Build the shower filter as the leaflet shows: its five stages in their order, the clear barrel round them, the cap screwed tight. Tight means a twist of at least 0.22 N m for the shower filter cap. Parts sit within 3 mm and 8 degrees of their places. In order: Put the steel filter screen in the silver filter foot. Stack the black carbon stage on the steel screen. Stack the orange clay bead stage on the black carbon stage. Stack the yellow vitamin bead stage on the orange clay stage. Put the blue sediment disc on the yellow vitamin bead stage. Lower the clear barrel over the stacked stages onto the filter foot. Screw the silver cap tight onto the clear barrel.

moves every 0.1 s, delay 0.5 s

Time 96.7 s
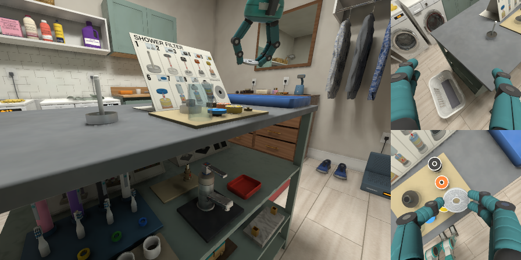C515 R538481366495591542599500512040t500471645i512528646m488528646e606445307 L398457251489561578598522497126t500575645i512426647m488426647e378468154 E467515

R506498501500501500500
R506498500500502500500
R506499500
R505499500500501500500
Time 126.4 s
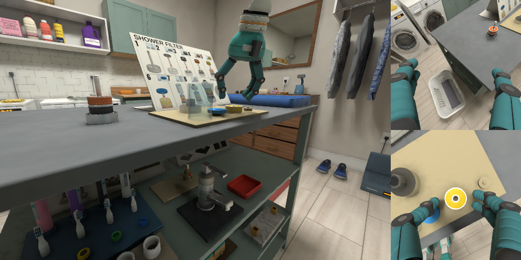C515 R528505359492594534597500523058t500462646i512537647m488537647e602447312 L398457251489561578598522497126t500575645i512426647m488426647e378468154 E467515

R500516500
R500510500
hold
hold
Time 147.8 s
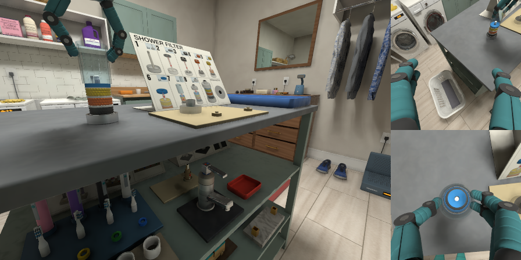C515 R446484337476592531581501559049t500467645i512533646m488533646e533439330 L398457251489561578598522497126t500575645i512426647m488426647e378469154 E467515

R501518500e501509503
hold
R500501500
hold
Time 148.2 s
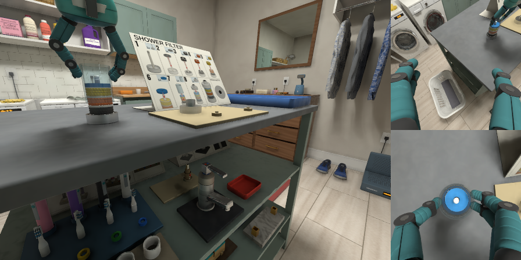C515 R446496337476592531581501559049t500467645i512533646m488533646e534443331 L398457251489561578598522497126t500575645i512426647m488426647e377468154 E467515

hold
Rt500507499i500495500m500495500 L498497507504500497500t500492500i500509500m500509500
R500499500t500499500i500499500m500499500 L495494514509501494500t500488500i500512500m500512500
Rt500498500i500501500m500501500 L493492519512501491500t500489500i500511500m500511500
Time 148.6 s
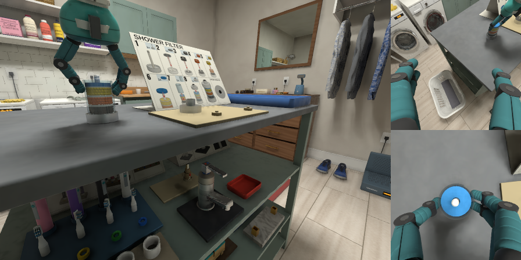C515 R446500337476592531581501559049t500467645i512533646m488533646e534445332 L398457251489561578598522497126t500575645i512426647m488426647e377468154 E467515

Rt500497500i500503500m500503500 L493492521514501489500t500491500i500511500m500511500
R500499500t500497500i500504500m500504500 L495493523515501489500t500493500i500511500m500511500
R500497500t500493500i500508500m500508500 L496495523516501489500t500494500i500511500m500511500e501515500
R500491500t500489500i500510500m500511500 L498497523516502489500t500494500i500504500m500504500e501517499
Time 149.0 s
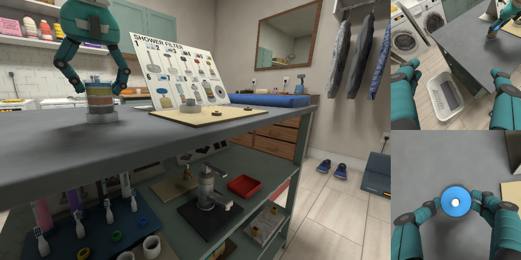C515 R446500337476592531581501559050t500466645i512534647m488533646e534445332 L397455254492557582598517497116t500568646i512434647m488434647e377470154 E467515

R501483500 L499499522516502489500t500494500i500504500m500504500
R505476501500499500500i500505500 L501501522515501489500t500495500i500499500m500499500
R509473502500497499500 L502502522515501489500t500496501i500508500m500508500
R512479502500491498500 L504504524514502491500t500500499i500502500m500502500
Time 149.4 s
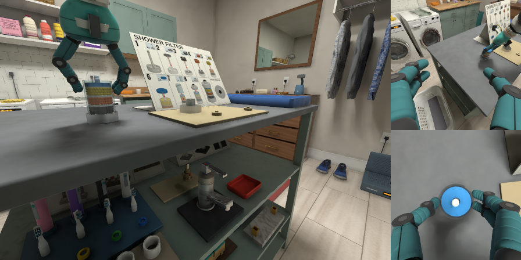C515 R446500337476592531581501559059t500461645i512538647m488537646e534445332 L395452264502539592600501498093t500558646i512447647m488447647e377476154 E467515

R513490502501485497500 L506507527511503494500t500499500
R514497503501483496500 L512512532504504500500t500484499i500510500m500510500
R515500503501483496500 L518517537499505506500t500498500i500499500m500499500
R516502504500483496500 L521522537497505508500e488478529
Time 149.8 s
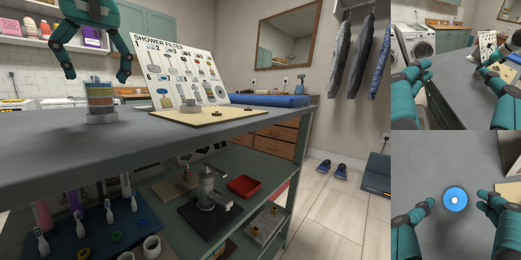C515 R448491338476592531579501561076t500453645i512546647m488546646e536442331 L396451274509516598599485494084t500551646i512450647m488450647e377482156 E467515

R518503504500483496500e519501501 L523527535496505508500e489498539
R519503505501482496500 L527532533496505508500
R518502505501482496500 L530535531496505508500
R518504506500482496500 L532538529496504507500
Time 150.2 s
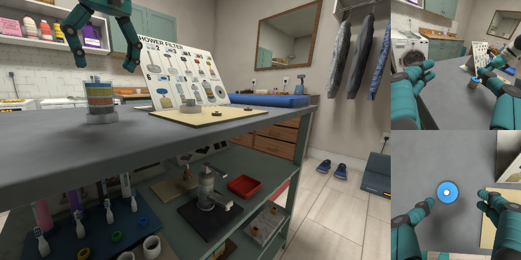C515 R454488339474593526563496577076t500453645i512546647m488546646e543442332 L402456288515508598598484486069t500543646i512457647m488457647e374478162 E467515

R518503506501482496500 L533538526496504507500
R518503507501482496500 L533539523497504506500
R518503507501482495500 L533540521497504506500
R517503508501481495500 L533541521497504506500e513529533
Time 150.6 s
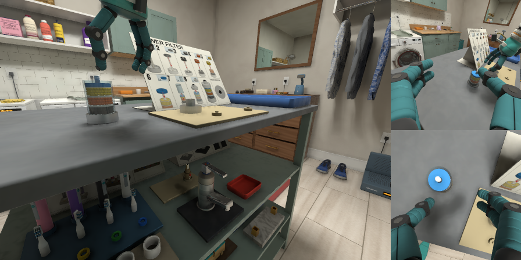C515 R462489340473594520540492591076t500453645i512546647m488546646e551443333 L413469302521515596598495479080t500549646i512452647m488452647e371483181 E467515

R517503508501481496500 L532540522497504506500e515526531
R517503508500482496500 L527538523497503505500e515522528
R516503509500482496500 L521532523497503505500e513515525
R515503509501482496500 L513524519498503504500
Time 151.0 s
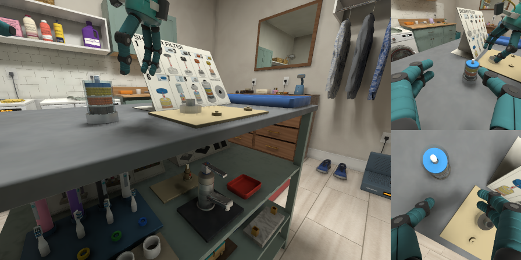C515 R469490343475596514514489598076t500453645i512546647m488546646e558445333 L428485312525522594596503473080t500549646i512452647m488452647e374499198 E467515

R515503510501482496500 L507514513499502503500
R515503510501482495500 L503507507
R515503511501481495500
R515503511501481496500
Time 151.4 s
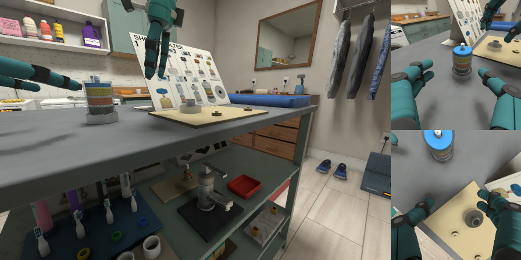C515 R477492346478597508486489598076t500453645i512546647m488546646e563446332 L440501321528527592594510468080t500549646i512452647m488452647e380508210 E467515

R515503511501482496500e504499499
R514502512501482496500
R513502513501482496500
R513504513501482496500
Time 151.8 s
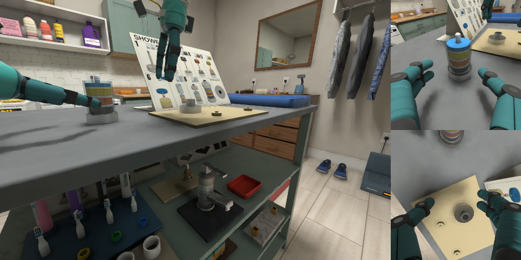C515 R483493351483598504459489590076t500453645i512546647m488546646e565448332 L442505325529529591593513466080t500549646i512452647m488452647e382510213 E467515

R513505513501482496500
R512507512501482495500
R511508511501481495500
R508509508501482496500
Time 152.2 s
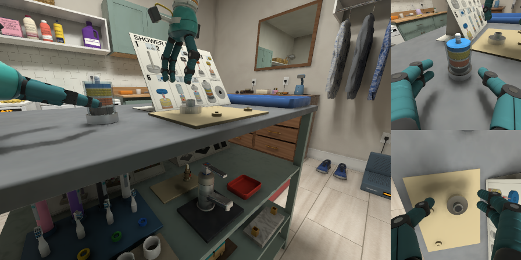C515 R490494356488599501436491576076t500453645i512546647m488546646e567448332 L442505325529529591593513466080t500549646i512452647m488452647e382510213 E467515

R506511506501482496500
R504512504501484496500
R502510502501487497500
R500506501501492498500
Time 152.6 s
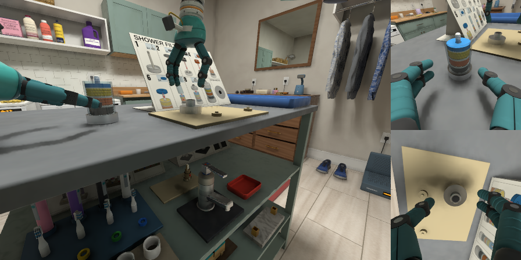C515 R495497361494600499417496555076t500453645i512546647m488546646e567450333 L442505325529529591593513466080t500549646i512452647m488452647e382510213 E467515

hold
hold
R499508500500500500500 L503505505
R498516501e500502500 L507511510
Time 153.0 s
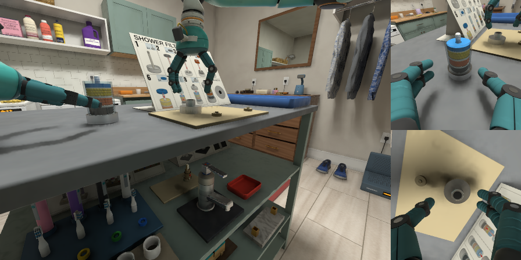C515 R497502363500600499406500534076t500453645i512546647m488546646e565452333 L442505325529529591593513466080t500549646i512452647m488452647e382510213 E467515

R499520501 L509515514499500500500
R499518500 L509514515
R500517500 L507512515
R500515500 L506510513
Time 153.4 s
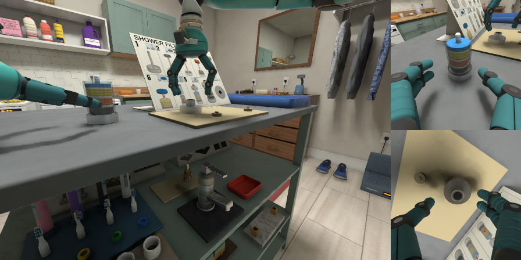C515 R497503363500600500405500532076t500453645i512546647m488546646e565453334 L443506326529529591593513466080t500549646i512452647m488452647e383510214 E467515

R500509500 L505508512
R500503500 L504506511
L502504507
hold
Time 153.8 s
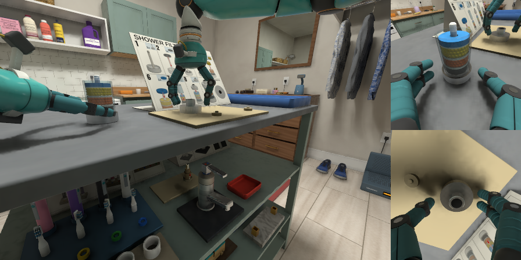C515 R497511363501600500405501531076t500453645i512546647m488546646e565455334 L446511332529530591593512466080t500549646i512452647m488452647e387514219 E467515

hold
hold
Rt500509500i500492500m500491500
Rt500512500i500488500m500488500
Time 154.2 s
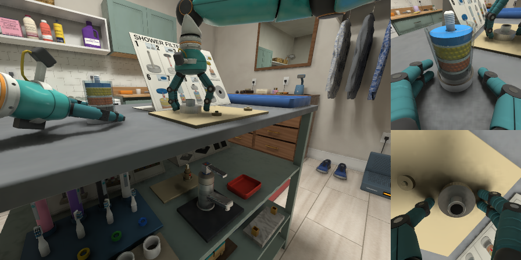C515 R497514363501600500405501532076t500453645i512546647m488546646e565456334 L448514336529530591593512466080t500549646i512452647m488452647e390516222 E467515

Rt500512500i500488500m500488500
Rt500503500i500498500m500498500
Rt500509498i500494499m500494499
Rt500519496i500486498m500486498
Rt500525493i500481496m500481496
Rt500523494
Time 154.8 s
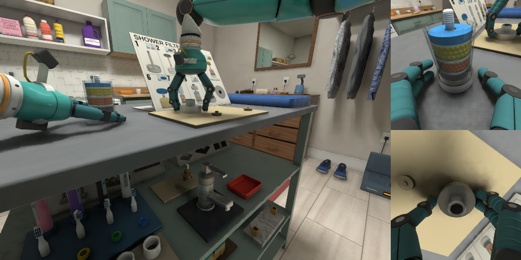C515 R497513363500600500405500532059t500461645i512538647m488538646e565456334 L448514336529530591593512466080t500549646i512452647m488452647e390516222 E467515

R500495500t500526493i500478495m500479496
R500487500
R499475500500498500500
R498465499500495500500
R493459497500493500500
R485459494500492500500
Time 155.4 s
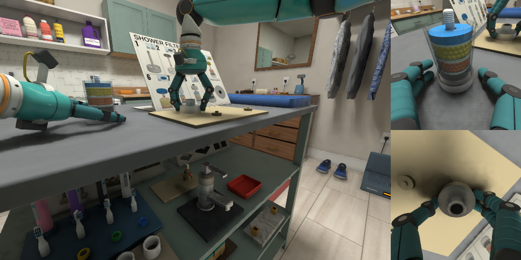C515 R497513363501600500405501532055t500464645i512536647m488536646e565455334 L448514336529530591593512466080t500549646i512452647m488452647e390516222 E467515

R473463491500491500500e472484500
R462472487500491500500e463486500
R454483484500492500500e458490499
R451494483500492499500
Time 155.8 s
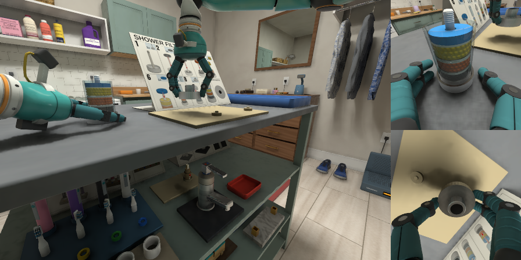C515 R495499362500600500403500526054t500464645i512536647m488535646e563451334 L448514336529530591593512466080t500549646i512452647m488452647e390516222 E467515

R449498483500492500500
R449500483500493500500
R449500482500493500500
R448500482500493501500
